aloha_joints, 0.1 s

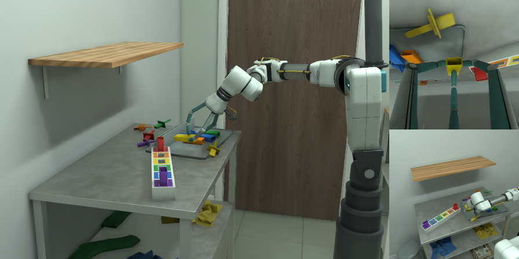R joints 93 36 -94 126 47 -93 42, 643 -72 84, 60 -9 -80, 55 77 33, 31, tips 0 -28 199, 23 15 199, -9 5 195. Torso joints 261. Base. Camera 292 1532 567, 20 -94 -27, -98 -21 1
[1.620, 0.625, -1.643, 2.200, 0.819, -1.620, 0.732, 0.18, 0.000, -0.028, 0.199, 0.023, 0.015, 0.199, -0.009, 0.005, 0.195, 0.261, 0.000, 0.000, 0.000]

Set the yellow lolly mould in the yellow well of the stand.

[1.718, 0.613, -1.703, 2.219, 0.879, -1.578, 0.372, 0.09, 0.000, -0.015, 0.195, 0.012, -0.002, 0.194, -0.009, 0.005, 0.195, 0.261, 0.000, 0.000, 0.000]
